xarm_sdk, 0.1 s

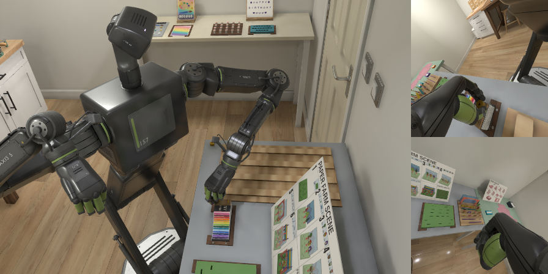R 302 -308 420, 0 0 -100, 100 0 0, 0, tips 21 44 80, 18 46 124, 6 44 74, -10 40 66, -22 38 60. L 247 107 71, 1 0 -100, 7 100 0, 13, tips 15 -33 124, 23 -57 124, 7 -63 125, -10 -40 64, -21 -39 58. Base. Camera 914 -488 1069, -59 51 -63, 69 72 -7
right.set_servo_cartesian([301.9, -307.6, 419.8, -179.9, 0.0, 90.0])
right.set_gripper_position(0)
right.move_thumb(21.2, 44.0, 80.2)
right.move_index(17.6, 45.5, 123.7)
right.move_middle(5.9, 43.6, 74.3)
right.move_ring(-10.2, 39.9, 66.2)
right.move_little(-22.2, 38.3, 60.2)
left.set_servo_cartesian([247.4, 106.6, 71.0, 179.8, 0.5, 176.2])
left.set_gripper_position(111)
left.move_thumb(15.5, -32.6, 123.6)
left.move_index(23.2, -57.5, 124.3)
left.move_middle(6.5, -62.9, 125.0)
left.move_ring(-10.2, -40.3, 64.2)
left.move_little(-21.4, -39.0, 58.0)
base.move(0.0, 0.0, 0.0)

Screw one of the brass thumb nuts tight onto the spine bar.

right.set_servo_cartesian([301.8, -307.5, 419.9, -179.9, 0.0, 90.0])
right.move_thumb(20.8, 44.2, 80.1)
right.move_index(17.1, 47.6, 124.1)
right.move_middle(5.7, 43.9, 74.4)
right.move_ring(-10.3, 40.1, 66.7)
left.set_servo_cartesian([247.5, 107.2, 71.3, 179.8, 0.5, 171.7])
left.set_gripper_position(0)
left.move_thumb(16.0, -46.2, 119.4)
left.move_index(22.2, -52.5, 122.3)
left.move_middle(5.6, -54.7, 122.0)
left.move_ring(-10.3, -40.3, 61.2)
left.move_little(-20.4, -40.0, 55.0)
base.move(0.0, 0.1, 0.0)
